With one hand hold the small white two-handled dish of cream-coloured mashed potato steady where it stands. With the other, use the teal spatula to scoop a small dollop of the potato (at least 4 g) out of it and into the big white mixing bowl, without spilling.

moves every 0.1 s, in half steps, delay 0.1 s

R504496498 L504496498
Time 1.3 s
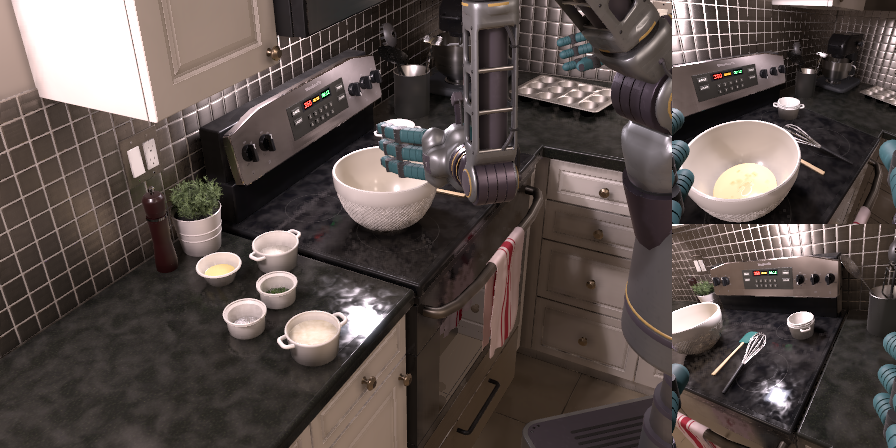C530 R653661738404528503508517598202t500381732i537616735m500616735r463616735e767549672 L543655602487519597599495514202t500620732i537383734m500383734r463383734e562528532

Ri500504499r500504499
Ri500517493r500517493
Ri500528487r500528487
Ri500537478r500537478
Ri500527482r500527482
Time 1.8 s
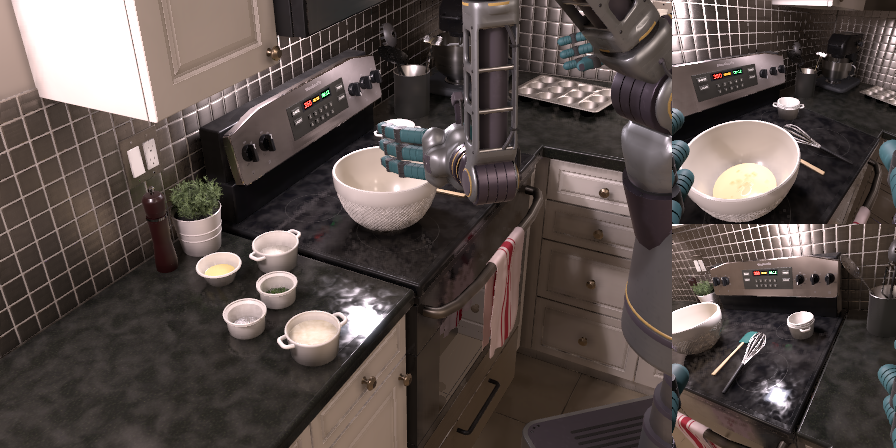C530 R654661738404528503508517598202t500381732i537632729m500616735r463632729e767549672 L543655602487519597599495514202t500620732i537383734m500383734r463383734e562528532

Ri500520485r500520485
Ri500511491r500511491
hold
Rt500501500i500501499r500501499 Lt500499500i500501500m500501500r500501500
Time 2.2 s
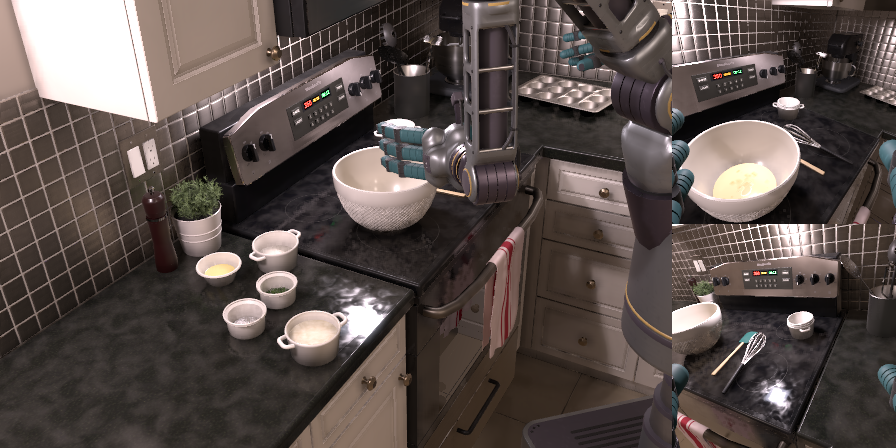C530 R654661738404528503508517598202t500380732i537663708m500616735r463663708e767549671 L543655602488519597599495514202t500620732i537383734m500383734r463383734e562528532

Rt500506500m500494500 L499496498499504503500t500494500i500506500m500506500r500506500
Rt500512500m500489500 L497496499496512506500t500488500i500512500m500512500r500512500
Rt500511500m500489500 L494496500493520509500t500489500i500512500m500512500r500512500
Rt500510499m500489499 L492496501492526512500t500490500i500511500m500511500r500511500
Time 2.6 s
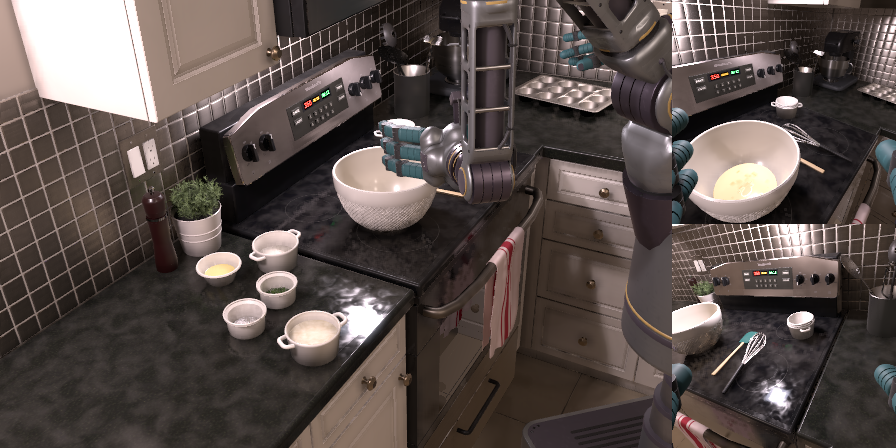C530 R654661738404528503508517598195t500386732i537662709m500610735r463662709e767549672 L542655603491520597599497510195t500613732i537390735m500390735r463390735e562527533

Rt500507499m500489499 L490496502490528513500t500493500i500511500m500511500r500511500
Rt500506500m500489500 L491496504488530514500t500494500i500511500m500511500r500511500
Rt500506500m500488500 L492494506489530515500t500494500i500511500m500511500r500511500
Rt500507500m500487500 L492494508490530517500t500493500i500511500m500511500r500511500
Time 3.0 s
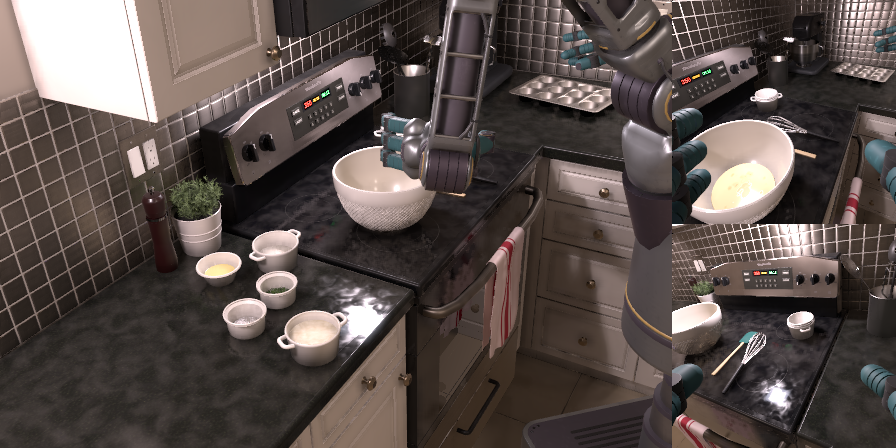C530 R653661738404528503508517598170t500397732i537662709m500596734r463662709e767549672 L541655603509527596599505489170t500603733i537405735m500405735r463405735e563525536

Rt500508500m500488500 L492494508489528515500t500492500i500511500m500511500r500511500
Rt500508500m500488500 L492494508489528515500t500491499i500511500m500511500r500511500
Rt500508500m500494500 L495494509490528517500t500491499i500511500m500511500r500511500
Rt500509500m500495500 L498496510492528516500t500491499i500512500m500512500r500512500
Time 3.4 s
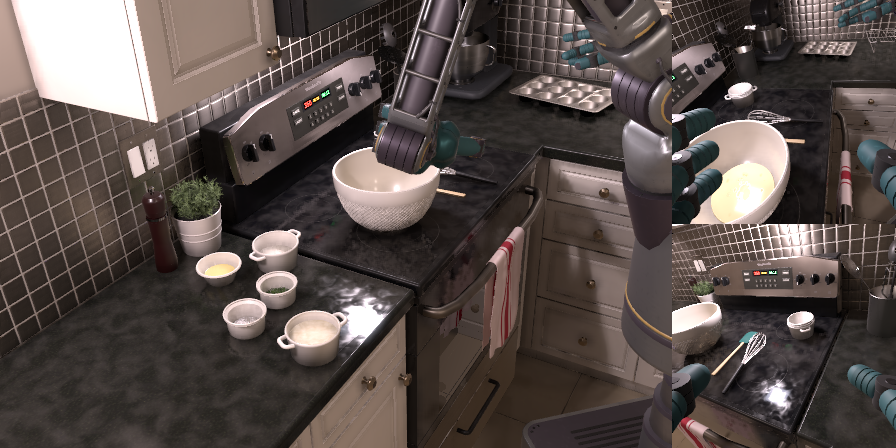C530 R653661738404528503508517598147t500406732i537662709m500581734r463662709e767549672 L539655605526536589593515467148t500594733i537418735m500418735r463418735e565524540

Rt500510500m500496500 L499494513492528517500t500490500i500512500m500512500r500512500
Rt500510500m500496500 L499494513490528517500t500490500i500512500m500512500r500512500
Rt500510500 L500494515490528517500t500489500i500512500m500512500r500512500
Rt500499500i500502498m500497500r500502498 L503496518490528517500t500489500i500512500m500512500r500512500
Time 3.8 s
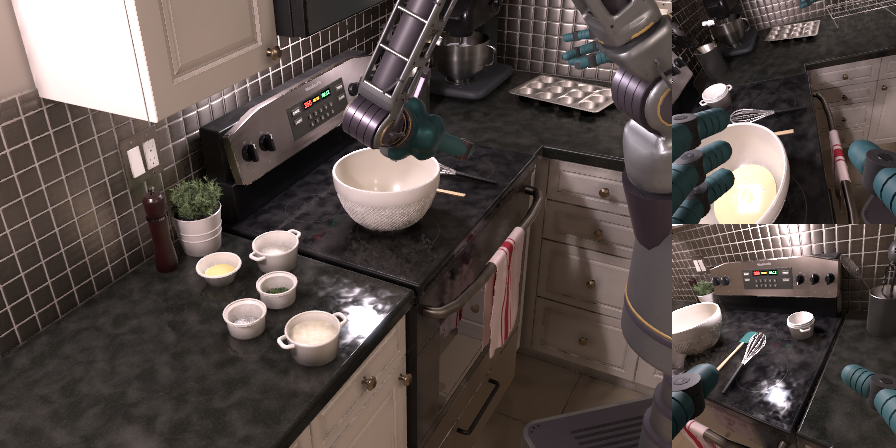C530 R653661738404528503508517598131t500416732i537662709m500575734r463662709e767549671 L538655608540546579581523446123t500584732i537432735m500432735r463432735e566522544

Rt500501500i500499500m500492500r500499500 L504496520490528517500t500489500i500512500m500512500r500512500
Rt500501499i500502498m500499500r500502498 L505496522491528519500t500489500i500512500m500512500r500512500
Rt500505499m500502500 L508498525491528519500t500488500i500512500m500512500r500512500
Rt500505500 L512498528489526520500t500488500i500512500m500512500r500512500
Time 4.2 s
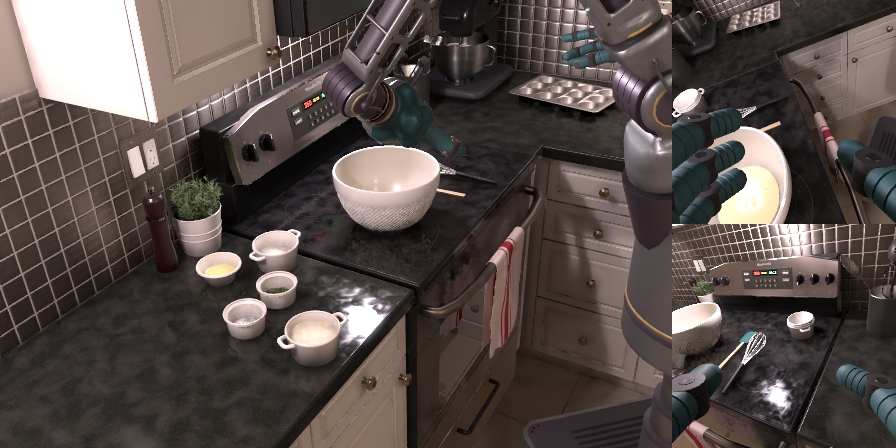C530 R653661738404528503508517598123t500418732i537658712m500570734r463658712e767549671 L539655612549557566564527429097t500571732i537446735m500446735r463446735e568520547

Ri500506494r500506494 L515498531489526520500t500488500i500512500m500512500r500512500
Ri500506495r500506495 L518498532491526521500t500488500i500513500m500513500r500513500
L520500533491524521500t500488500i500513500m500513500r500513500
L524502536491522519500t500488500i500513500m500513500r500513500
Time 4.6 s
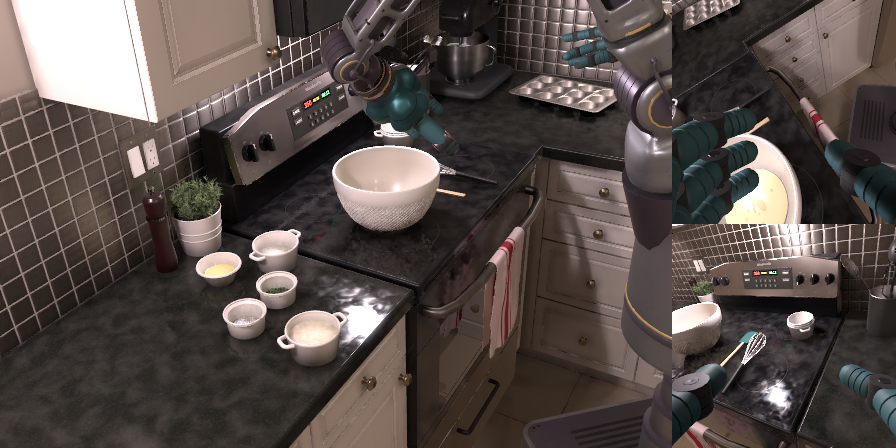C530 R654661738404528503508517598122t500423732i537661710m500574734r463661710e767549671 L541656618552568551545529416069t500558732i537461735m500461735r463461735e572517551

Ri500501499r500501499 L524504537491520519500t500488500i500506500m500506500r500506500
L525506539493518518500t500488500i500505500m500505500r500505500
L527508538493516518500t500488500
L530508540493516518500t500488500
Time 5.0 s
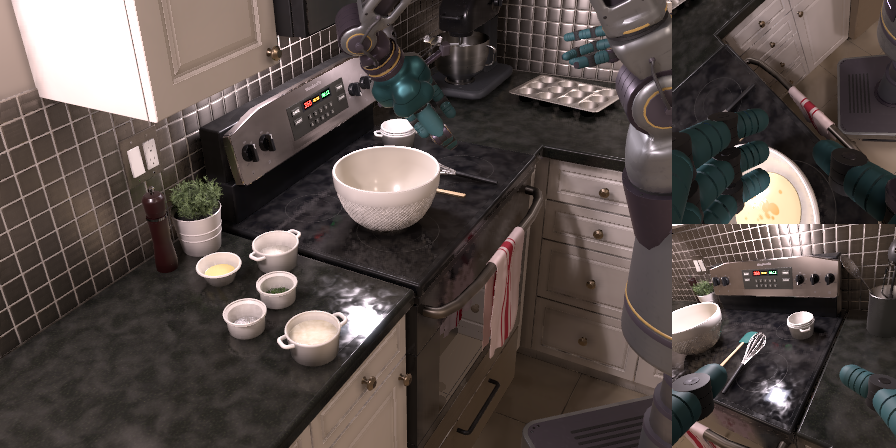C530 R653661738404528503508517598122t500423732i537665706m500574734r463665706e767549671 L546658626550578539527528408044t500544732i537472735m500472735r463472735e576515554

L530508540494516518500t500492500
L530510541494514518500t500498499i500502499m500502499r500502499
L531514543494514518500t500498500i500500499m500500499r500500499
L532516545494514518500
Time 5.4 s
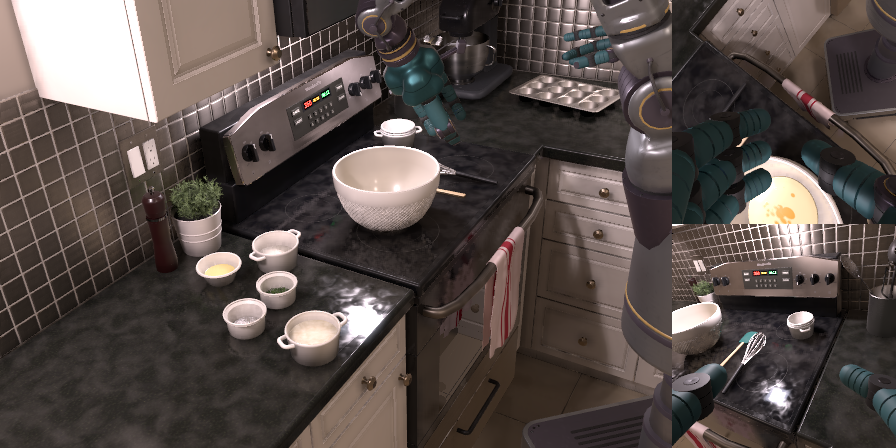C530 R654661738404528503508517598122t500423732i537665706m500574734r463665706e767549671 L552661635544585529513526404032t500534732i537474735m500474735r463474735e579513556

L533518542496514517500t500495499i500501500m500501500r500501500
L531520543496512517500t500493498i500503500m500503500r500503500
L529522544496512517500t500492497i500504499m500504499r500504499
L532524545496514517500t500499501i500498501m500498501r500498501
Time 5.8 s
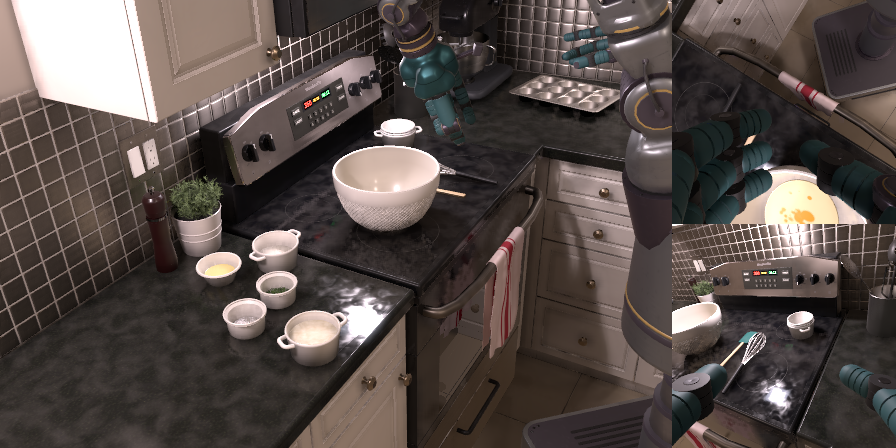C530 R654661738404528503508517598122t500423732i537665706m500574734r463665706e767549671 L558666645536591521500522402027t500530731i537475734m500475734r463475734e579513560

R501498497 L531528543496516517500i500497501m500497501r500497501
L529528544496516517500t500502502
L528530545496516517500
L526534546497518519500
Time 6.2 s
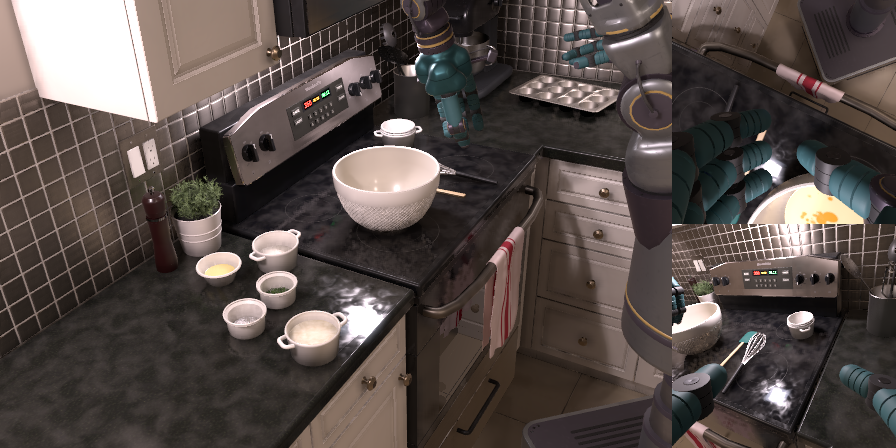C530 R653661738404528503508517598122t500423732i537665706m500574734r463665706e767549671 L564673654527595513487517402027t500529732i537474735m500474735r463474735e575515566

L526538546498520520500e472526551
L526540546498522520500e475526558
L521542543498522520500e482526566
L520542542498524520500e489526572
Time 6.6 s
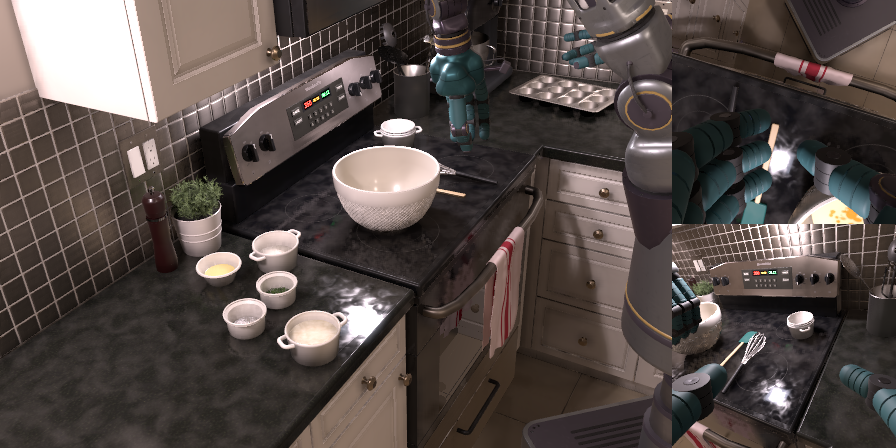C530 R654661738404528503508517598122t500423732i537665706m500574734r463665706e767549671 L569682664516598507471511405027t500529732i537474735m500474735r463474735e570520577

L517538536500524520500e493524566
L512532529501520517500
L507520517501512513500
L503506503
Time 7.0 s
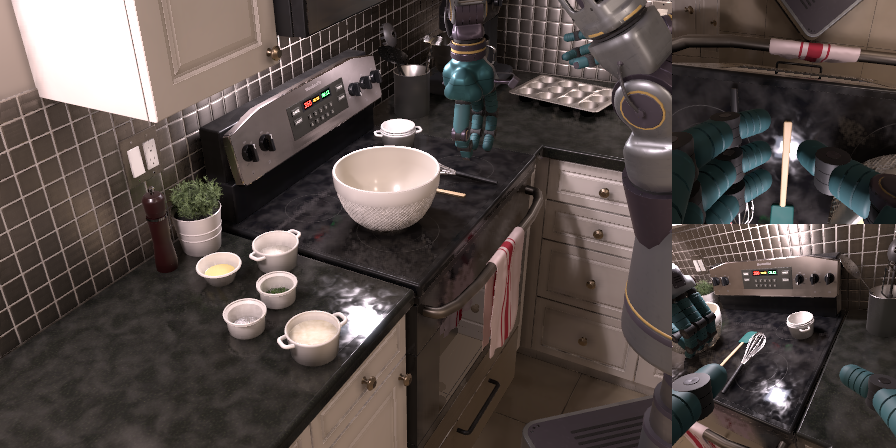C530 R654661738404528503508517598122t500423732i537665706m500574734r463665706e767549671 L573691673505600503455504411027t500529732i537474735m500474735r463474735e568525590

hold
hold
hold
hold
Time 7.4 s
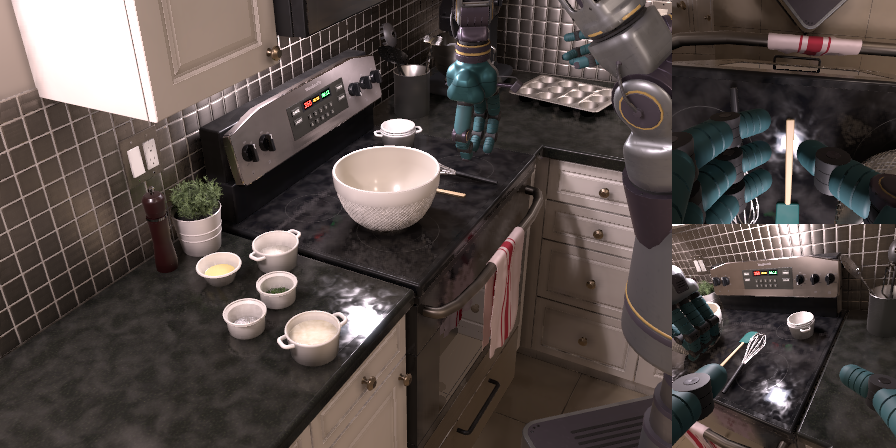C530 R654661738404528503508517598122t500423732i537665706m500574734r463665706e767549671 L573692673502600503453503412027t500529732i537474735m500474735r463474735e569525592

hold
R501494497 L500496496
L500494496
R500494496
L501496497
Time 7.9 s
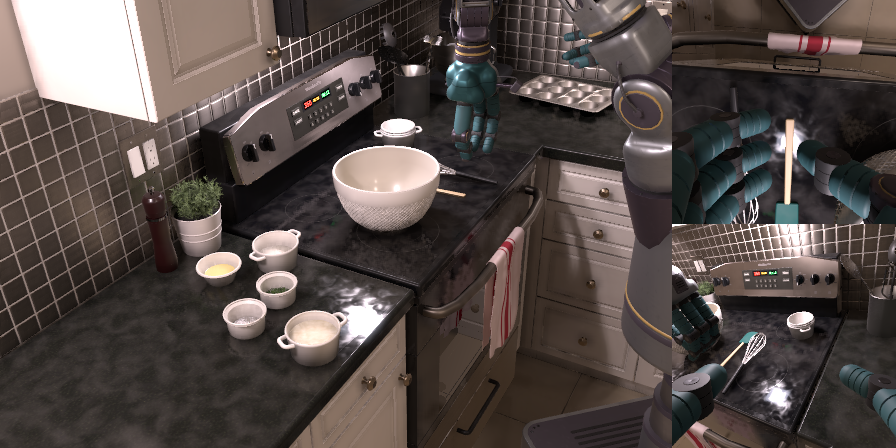C530 R654661738404528503507517598122t500423732i537665706m500574734r463665706e767549671 L573692673502600503453504412027t500529732i537474735m500474735r463474735e569525591

hold
L499504498
L491524499
L484548503
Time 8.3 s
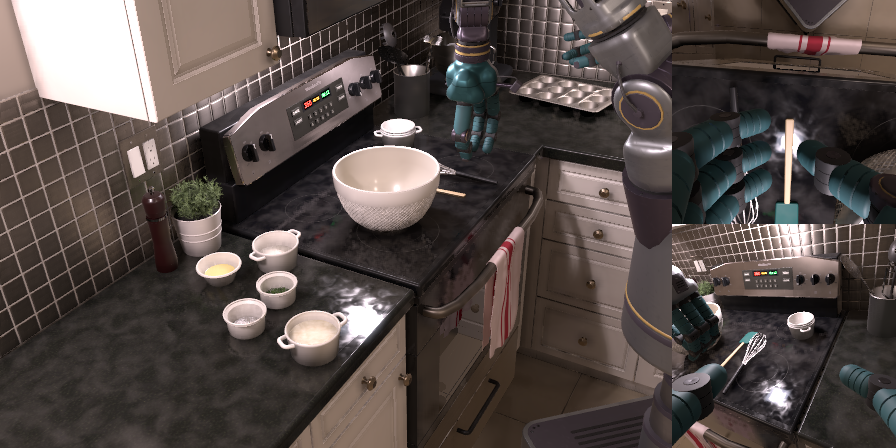C530 R654661738404528503508517598122t500423732i537665706m500574734r463665706e767549671 L573692673502600503453504412027t500529732i537474735m500474735r463474735e569525591

L474570505
L470580506
L469576504
L471562504
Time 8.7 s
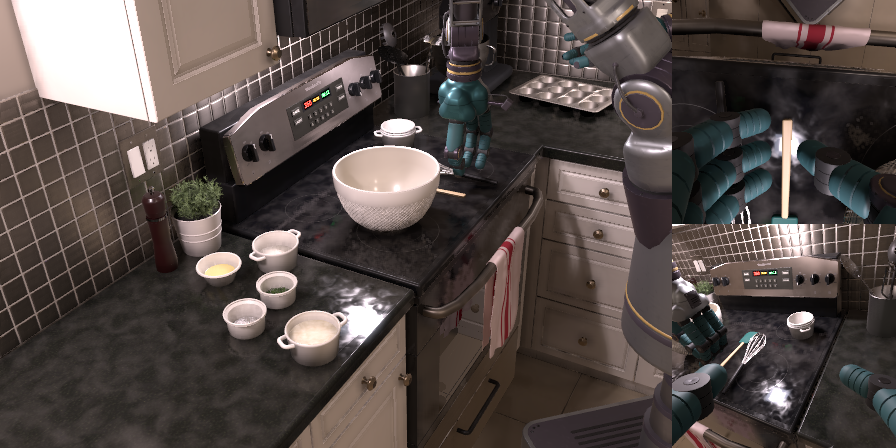C530 R654661738404528503508517598122t500423732i537665706m500574734r463665706e767548671 L568706675502600502453503412027t500529732i537474735m500474735r463474735e563533600

L477546501
L483534501
L489526500
L492520501
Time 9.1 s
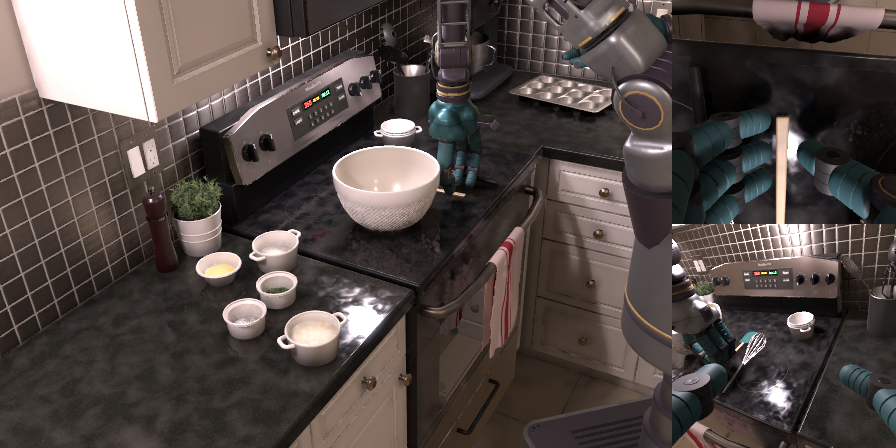C530 R653661738404528503508517598122t500423732i537665706m500574734r463665706e767548671 L562718676503600502453503412027t500529732i537474735m500474735r463474735e558541606

L496516502
L498510501501502502500
hold
hold
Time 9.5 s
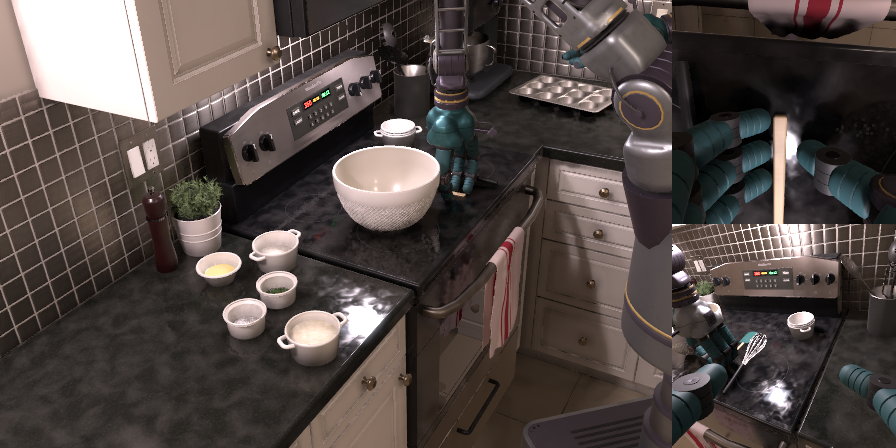C530 R654661738404528503508517598122t500423732i537665706m500574734r463665706e767548671 L561721676502600503453503412026t500528731i537474735m500474735r463474735e557544608

Lt500501501
hold
hold
L499506498
L499508498
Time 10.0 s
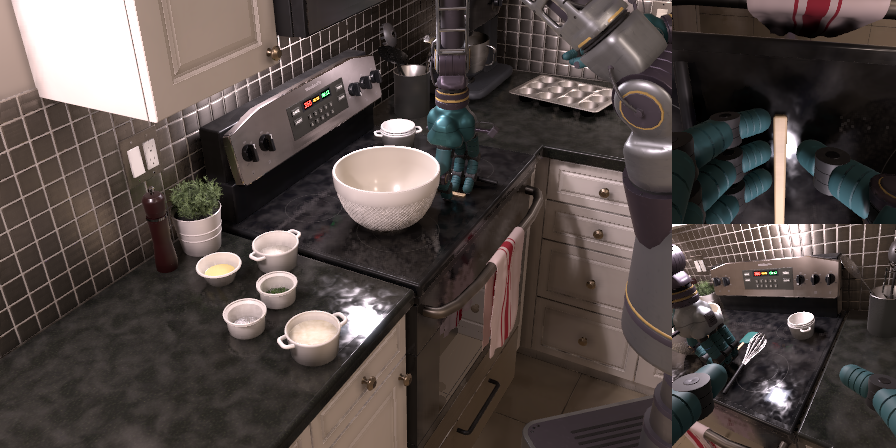C530 R654661738404528503507517598122t500423732i537665706m500574734r463665706e767549671 L561722676501600502452503412026t500528732i537474735m500474735r463474735e558544609

L500512500t500502501
L500514500
hold
hold
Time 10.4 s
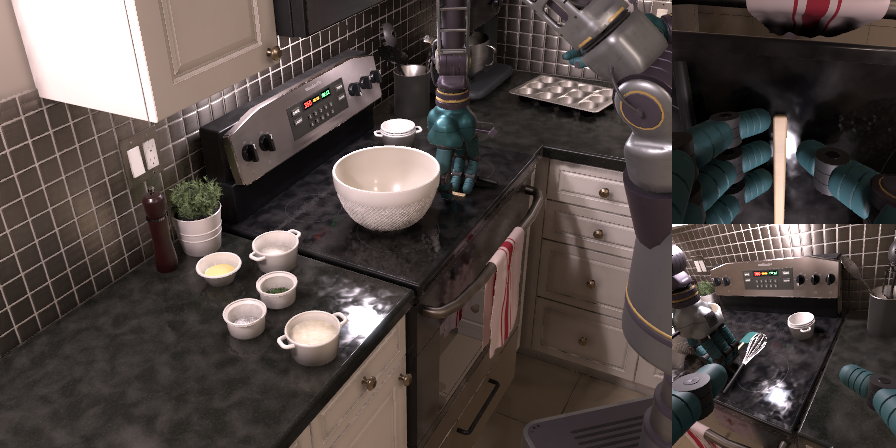C530 R654660738404528503508517598122t500423732i537665706m500574734r463665706e767549671 L561722676501600502453502412026t500528731i537474735m500474735r463474735e558544609

L499506498t500503502
L499498498t500500501i500503500m500503500r500503500
Lt500496501i500505500m500505500r500505500
L499498498t500495500i500505500m500505500
Lt500495500i500505500m500505500r500505500
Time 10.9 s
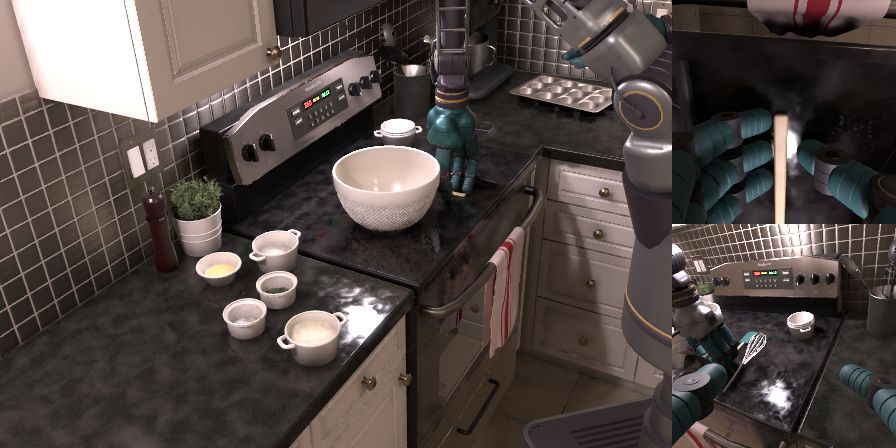C530 R654661738404528503508517598122t500423732i537665706m500574734r463665706e767549671 L561721676501600502452502412024t500528732i537476735m500476735r463476735e558543609

Lt500494500i500505500m500505500r500505500
Lt500495500i500505500m500505500r500505500
Lt500495500i500505500m500505500r500505500
Lt500495500i500505500m500505500r500505500
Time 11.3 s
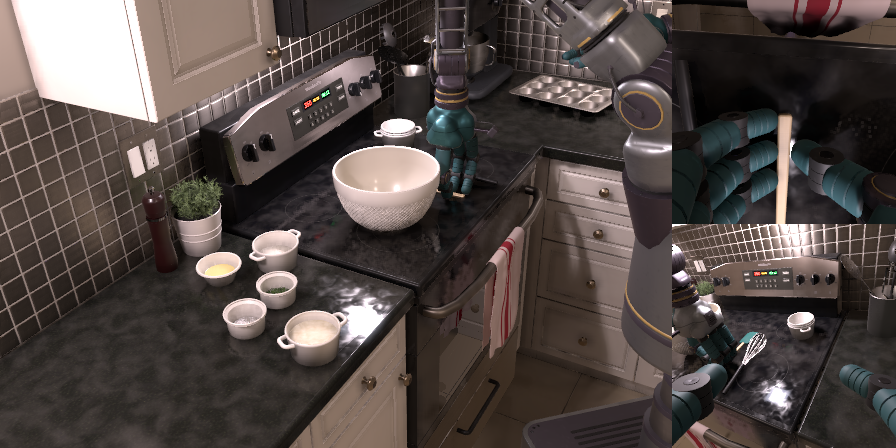C530 R654661738404528503508517598122t500423732i537665706m500574734r463665706e767549671 L561721677501600503452503412011t500522732i537482735m500482735r463482735e558543608

Lt500495500i500506500m500505500r500501500
Lt500501500i500506500m500506500
Lt500498499i500501499m500502499r500503499
Lt500495497i500501498m500502498r500505498
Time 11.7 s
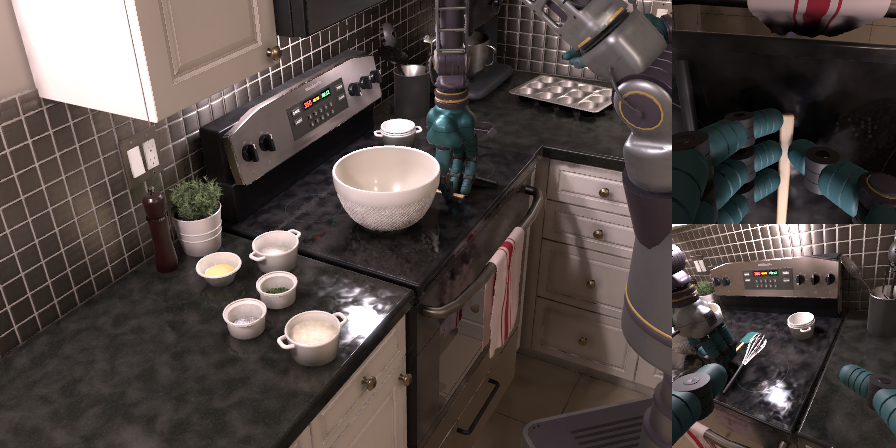C530 R654661738404528503508517598122t500423732i537665706m500574734r463665706e767549671 L561721677502600503452503412005t500520732i537488735m500486736r463484735e558543608

Lt500494498i500500499r500504499
Lm500502499
L503498497i500501500m500503499
L511498491
L522498484
L538498477
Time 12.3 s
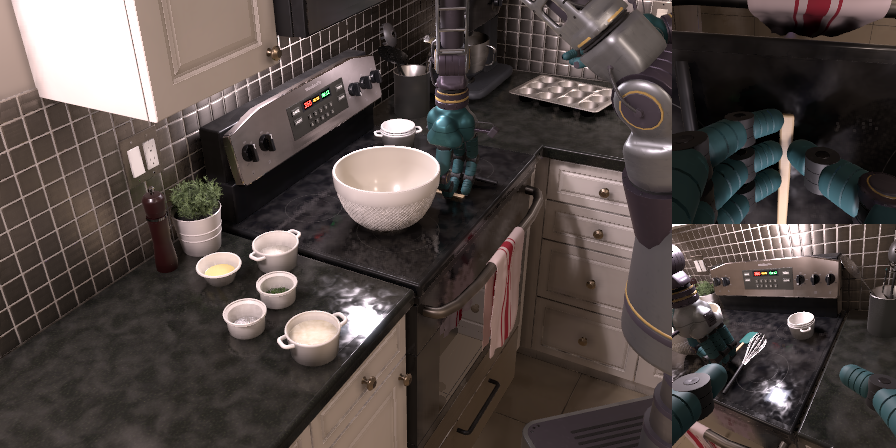C530 R653661738404528503508517598122t500423732i537665706m500574734r463665706e767549671 L561721676502600503452503412004t500518732i537487734m500486735r463485735e558543608

L550498470e513492505
L560498466500502500500
L561498464500504500500
L562498461
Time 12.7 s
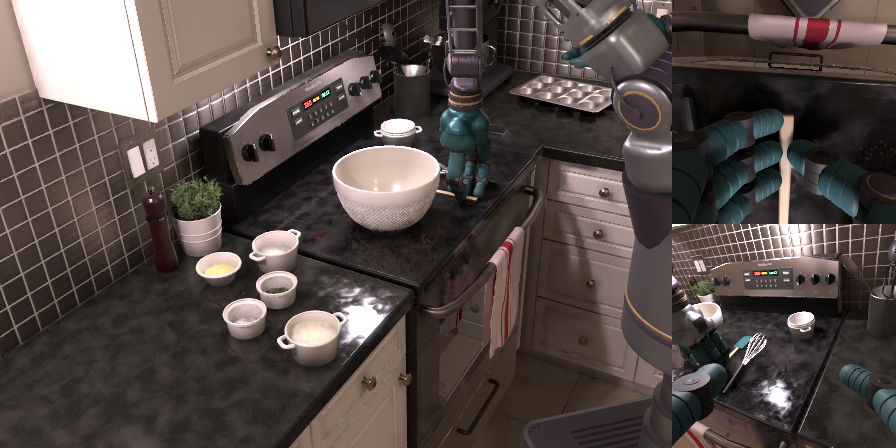C530 R654661738404528502507517598122t500423732i537665706m500574734r463665706e767549671 L570721671501600504452504412004t500518732i537487734m500486735r463486735e561540608

L562498461497504499500
L562498461497504499500
L562498461499504498500
L560498462499504498500
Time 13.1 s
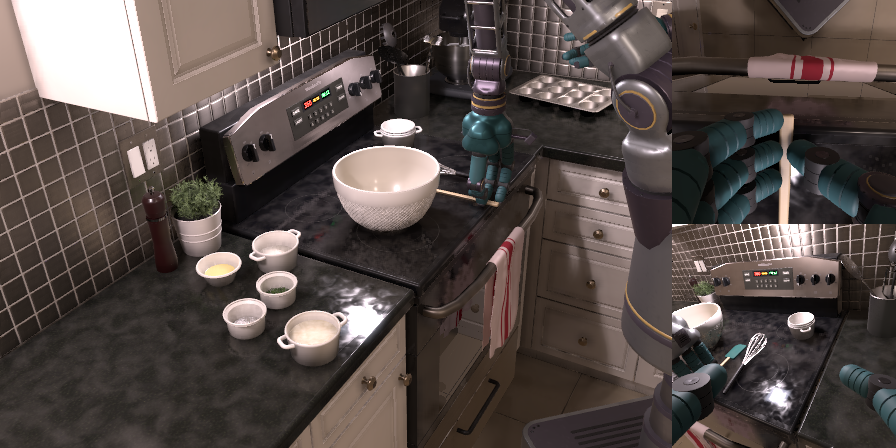C530 R654661738404528502507517598122t500423732i537665706m500574734r463665706e767549671 L583721663501600503450504414003t500518732i537487734m500486734r463486735e568535610

L560498462497504499500
L556498463498504501500
L552498465i500502499
L542498471r500502499
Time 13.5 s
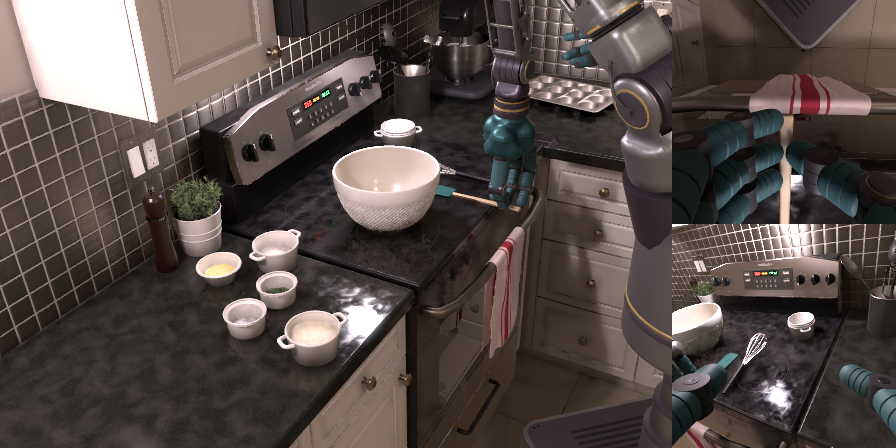C530 R654661738404528502507517598122t500423732i537665706m500574734r463665706e767549671 L595721656502600504447504415001t500516731i537487734m500487734r463487734e576531614

L530498479
L517498489t500502500i500497500m500497500r500497500
Lt500509501i500490501m500490501r500490501
Lt500514501i500485501m500486501r500486501
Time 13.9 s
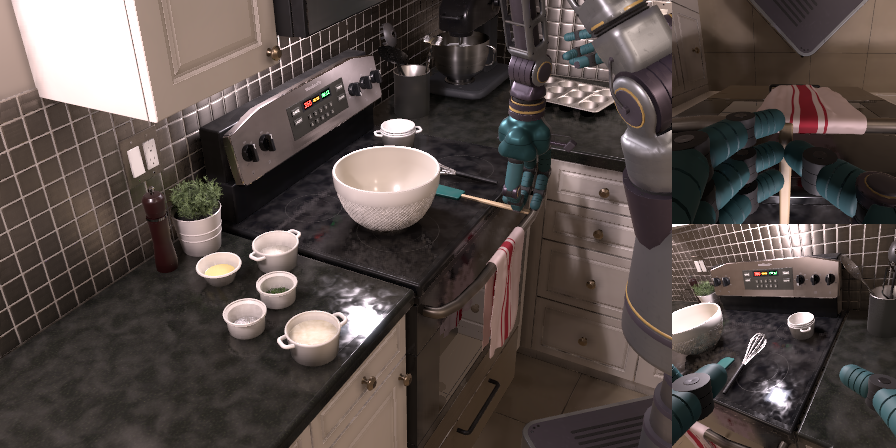C530 R654661738404528503507517598122t500423732i537665706m500574734r463665706e767549671 L602721651501600504447504415000t500515731i537488734m500488734r463488734e582529616

hold
Lm500493500r500493500
Lt500504500
L499498498i500498500m500498500r500498500
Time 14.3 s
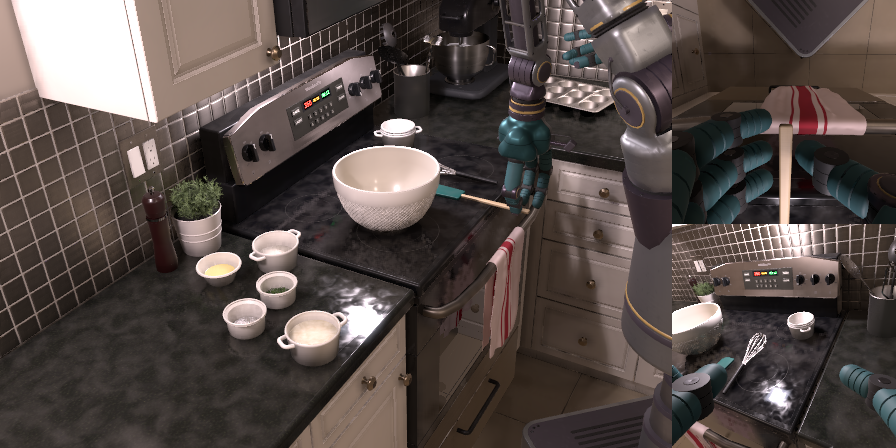C530 R654661738404528503508517598122t500423732i537665706m500574734r463665706e767549671 L602721651502600503447503415025t500528732i537474735m500474735r463474735e581529616

L489498500500502500500t500502500
L482498503
L474500506
L473502507500502500500
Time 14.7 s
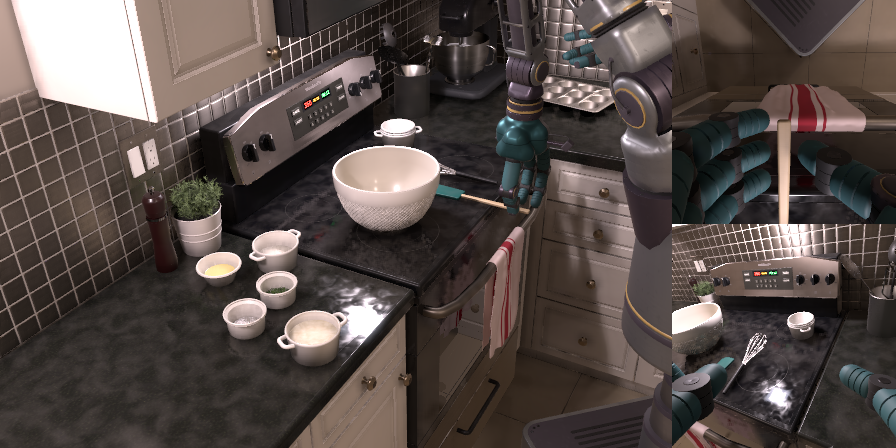C530 R654661738404528503508517598122t500423732i537665706m500574734r463665706e767549671 L600721652502600503446503416029t500530732i537473735m500473735r463473735e579530615

L480508504
L492516501
L497518499
L500514500
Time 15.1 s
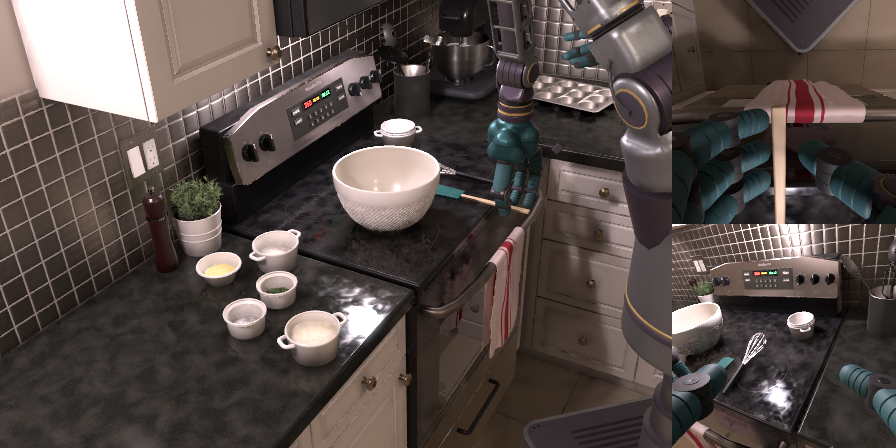C530 R654661738404528503508517598122t500423732i537665706m500574734r463665706e767549671 L596724653502600502445503416029t500530732i537472735m500473735r463473735e576532616

L501506497
hold
hold
Lt500497500i500503500m500503500r500503500
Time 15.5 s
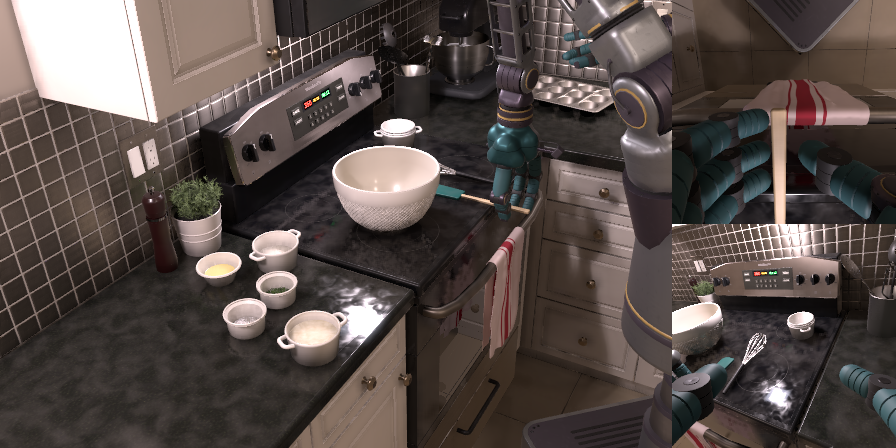C530 R654661738404528503508517598122t500423732i537665706m500574734r463665706e767549671 L596726653502600503445503416029t500530732i537472735m500473735r463473735e577533618

Lt500495500i500505500m500505500r500505500
Li500505500m500505500r500505500
Lt500495500i500505500m500506500r500505500
Lt500495500i500505500m500505500r500506500
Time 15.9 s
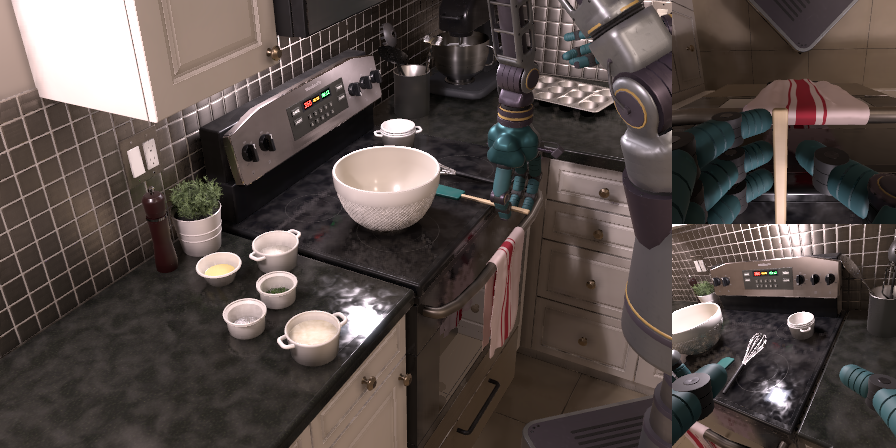C530 R654661738404528503508517598122t500423732i537665706m500574734r463665706e767549671 L596726653502600503445503416022t500527732i537476735m500477735r463476735e578533618

Lt500495500i500505500m500506500r500506500
Lt500495500i500505500m500506500r500506500
Lt500501500i500505500m500501500r500506500
Lt500501500i500505500r500501499
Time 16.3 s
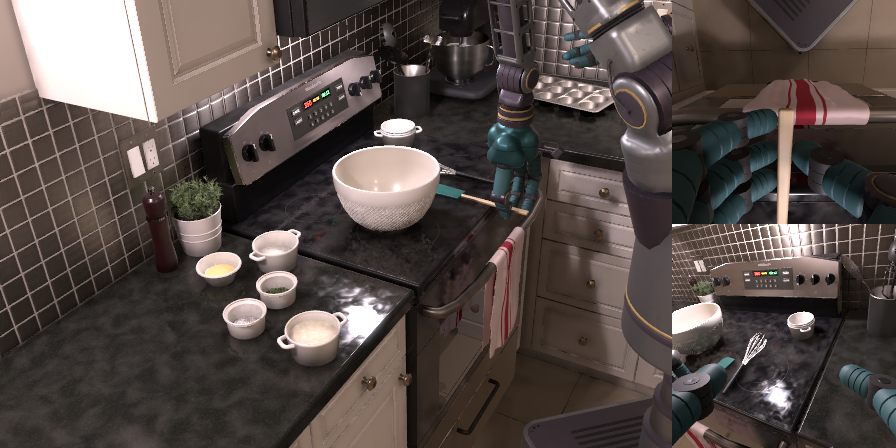C530 R654661738404528503508517598122t500423732i537665706m500574734r463665706e767549671 L596726653502600503445503416012t500522732i537482735m500482735r463481735e578533618

Lt500495498i500502499m500504498r500504498
Lt500484494i500505497m500509497r500508496
Lt500476490i500508496m500513495r500513495
Lt500475489i500511496m500514495r500514495
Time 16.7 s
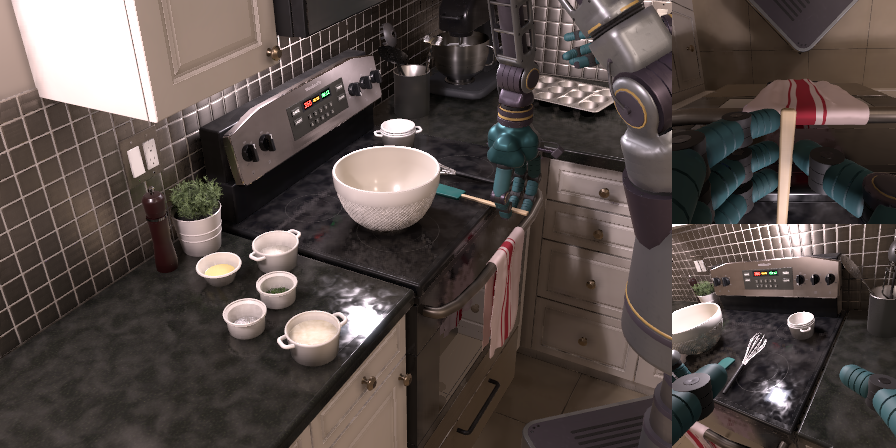C530 R654661738404528503508517598122t500423732i537665706m500574734r463665706e767549671 L596726653502600503445503416010t500522732i537484734m500483735r463482735e578533618

Li500511496
hold
Lt500478490i500511495
hold
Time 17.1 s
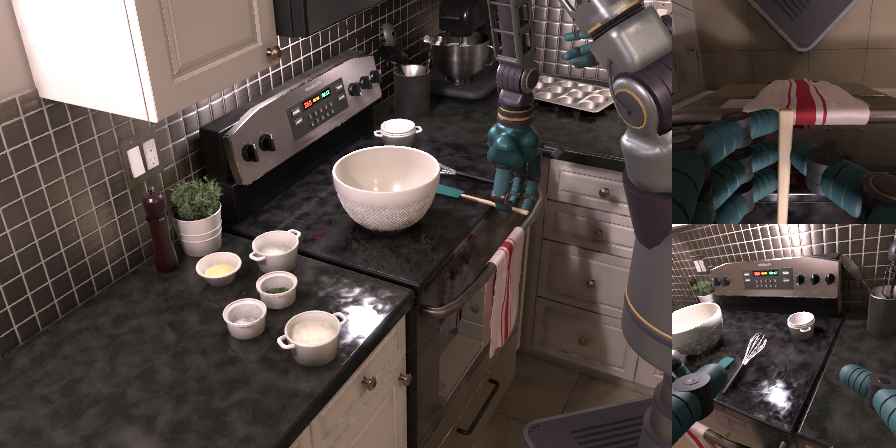C530 R654661738404528503508517598122t500423732i537665706m500574734r463665706e767549671 L596726653502600503445503416008t500520731i537484734m500484735r463483735e578533618

L501496497
L501484497
L503472497
L507458495
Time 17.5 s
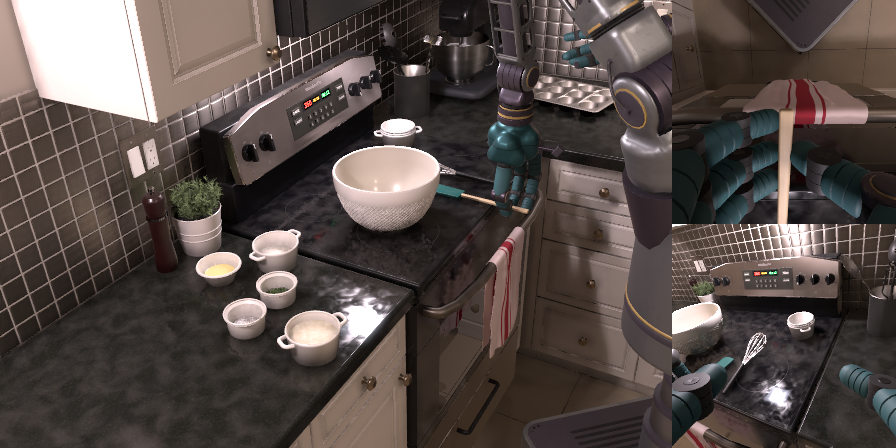C530 R654661738404528502507517598122t500423732i537665706m500574734r463665706e767549671 L596724653501600503445503416008t500520731i537485734m500484735r463483735e577533617

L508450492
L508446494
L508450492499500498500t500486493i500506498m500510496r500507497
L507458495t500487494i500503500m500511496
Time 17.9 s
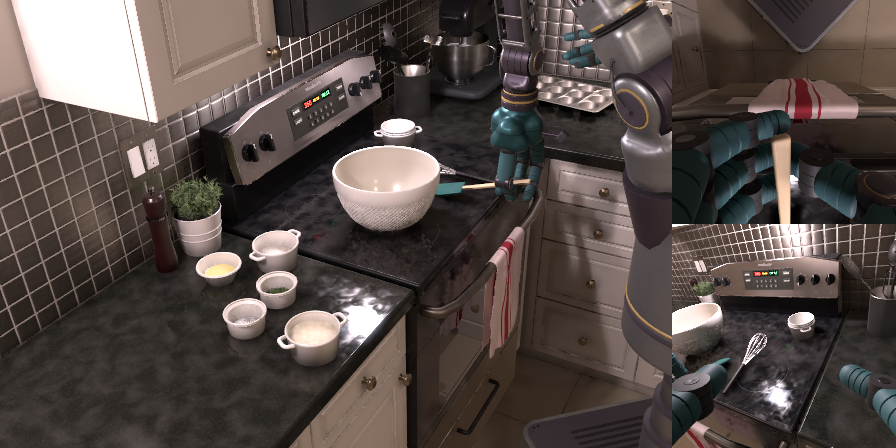C530 R654661738404528502507517598122t500423732i537665706m500574734r463665706e767549671 L597714652501600503445504416000t500510727i537494730m500487733r463495730e577526607

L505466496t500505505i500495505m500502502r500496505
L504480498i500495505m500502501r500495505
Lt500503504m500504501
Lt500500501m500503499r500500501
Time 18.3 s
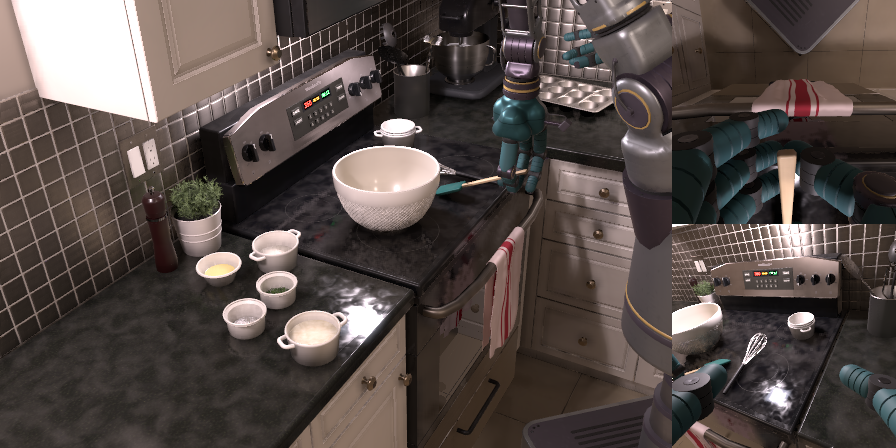C530 R654661738404528502507517598122t500423732i537665706m500574734r463665706e767549671 L598708652502600503445504416000t500514731i537491734m500487735r463492734e578523600

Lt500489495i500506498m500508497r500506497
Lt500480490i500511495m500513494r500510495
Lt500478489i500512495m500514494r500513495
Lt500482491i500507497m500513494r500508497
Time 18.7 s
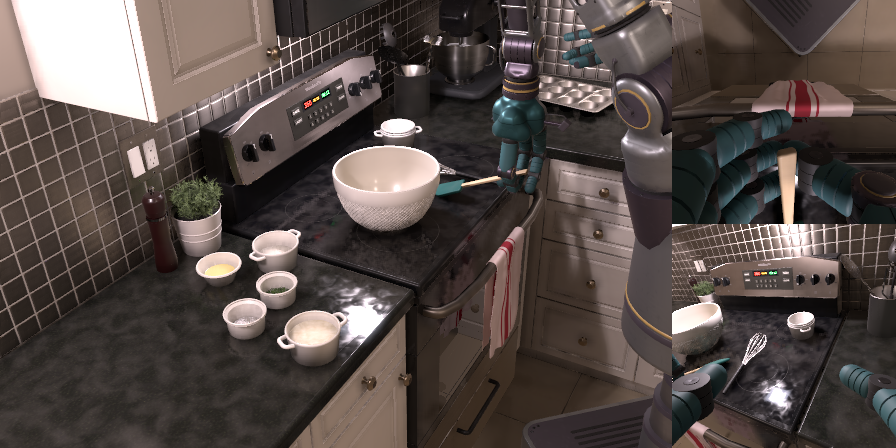C530 R654661738404528503507517598122t500423732i537665706m500574734r463665706e767549671 L598708652502600503445503416000t500510730i537498731m500488735r463497732e577523600

L499500498t500489495i500500501m500512496r500501500
L497512499t500494497i500495502m500510497r500496502
L496526502
L494538502t500494498m500510497r500496502
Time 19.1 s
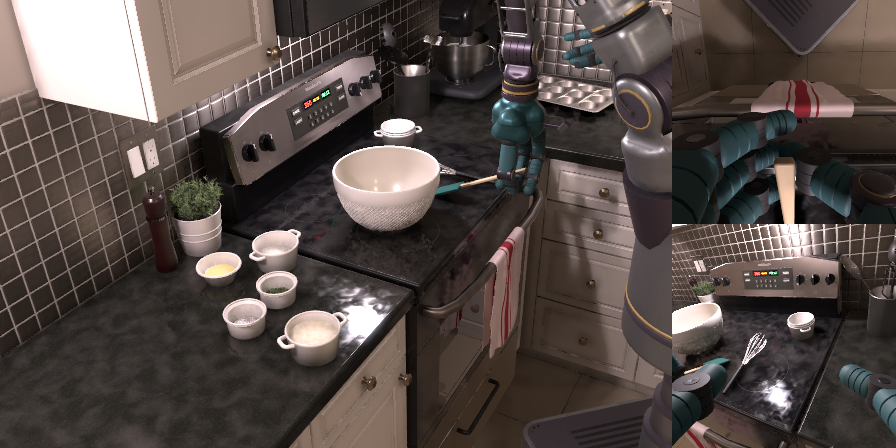C530 R654660738404528503508517598122t500423732i537665706m500574734r463665706e767549671 L598711652502600503445503416000t500509730i537499731m500487736r463500731e577524601

L494544500t500491496i500499500m500511496r500499500
L494544500t500489495i500501500m500512496
L494540500r500501499
L496532500t500487494i500502499m500513495r500502499
